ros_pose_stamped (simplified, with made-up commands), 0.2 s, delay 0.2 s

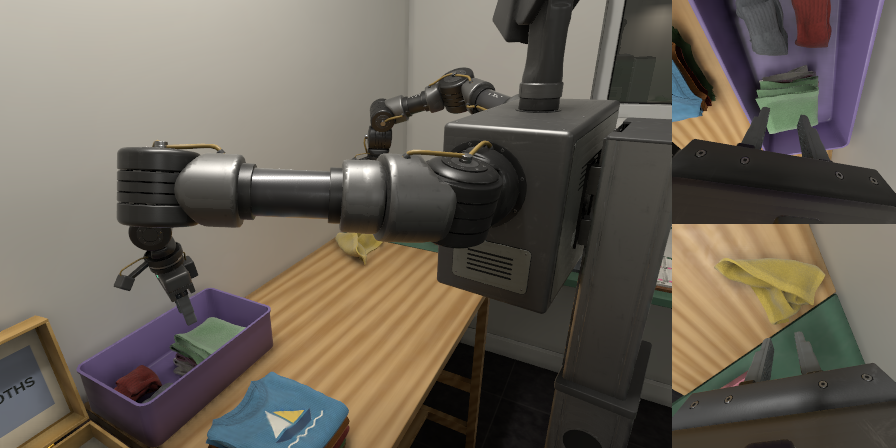R 650 -398 186, 13 -4 -99, 96 -24 14, 31. L 578 389 172, 2 -17 -99, 96 -28 7, 40. Base. Camera -161 784 662, 59 -71 -37, -78 -63 -4
right_pose: {position: {x: 0.6499, y: -0.3981, z: 0.1859}, orientation: {x: 0.788, y: 0.612, z: 0.041, w: 0.055}}
right_gripper: {position: 0.0307}
left_pose: {position: {x: 0.5778, y: 0.3891, z: 0.1722}, orientation: {x: 0.798, y: 0.596, z: -0.043, w: 0.074}}
left_gripper: {position: 0.0398}
base: {forward: 0.0000, left: 0.0000, turn_left: 0.000}

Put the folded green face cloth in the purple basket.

right_pose: {position: {x: 0.6500, y: -0.3982, z: 0.1858}, orientation: {x: 0.788, y: 0.612, z: 0.041, w: 0.055}}
left_pose: {position: {x: 0.5776, y: 0.3895, z: 0.1730}, orientation: {x: 0.709, y: 0.700, z: -0.055, w: 0.065}}
